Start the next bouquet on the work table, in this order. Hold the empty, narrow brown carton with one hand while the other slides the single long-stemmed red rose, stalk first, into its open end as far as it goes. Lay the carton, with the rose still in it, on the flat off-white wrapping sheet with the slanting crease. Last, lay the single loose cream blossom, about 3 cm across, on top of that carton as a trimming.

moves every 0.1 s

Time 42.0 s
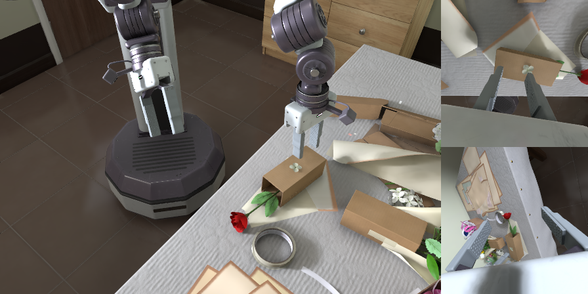C545 R472633391522577440446561558104e398565436 L549654398506600493422500437047e532571462

L493468519500500500540
L491468525500500500540
L489470528500500500540
L489474527500500500534e517478520
L491482521e509482514
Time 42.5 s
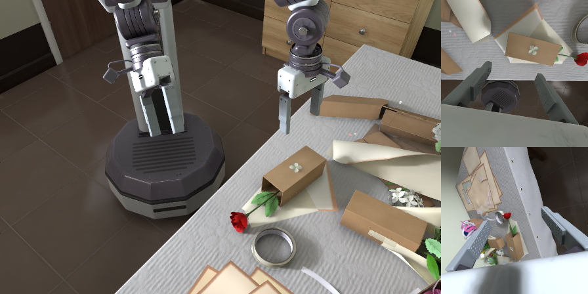C545 R473633391523577440445561557104e398565436 L545640409506600492422500437092e543558473

L494488515
L496494508
hold
hold
hold
hold
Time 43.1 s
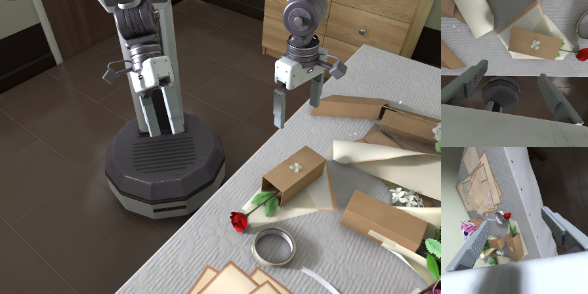C545 R473633391522577440446561557104e398565436 L544638412506600493422500437104e545555476

hold
L499500500
hold
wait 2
L499498501
hold
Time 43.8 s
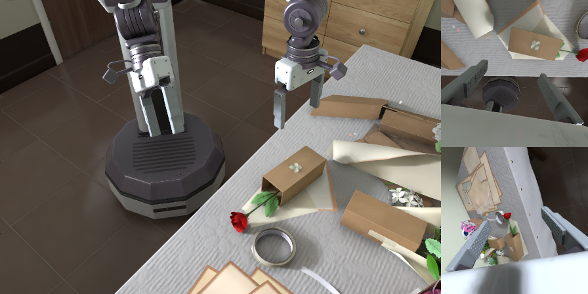C545 R473633391522577440445561557104e398565436 L544639411506600493422500437104e545555476

hold
hold
hold
hold
hold
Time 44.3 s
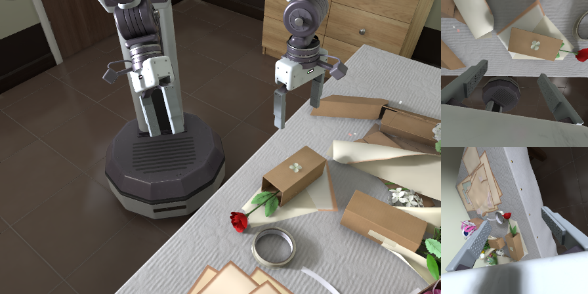C545 R473633391522577440445561557104e398565436 L545639411506600493422500437104e544555476

hold
hold
hold
hold
hold
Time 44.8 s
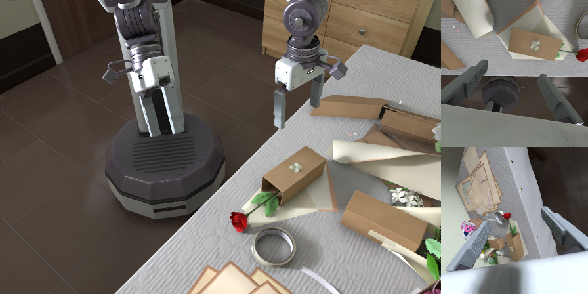C545 R473633391522577440445561557104e398565436 L544639411506600493422500437104e544555476

done
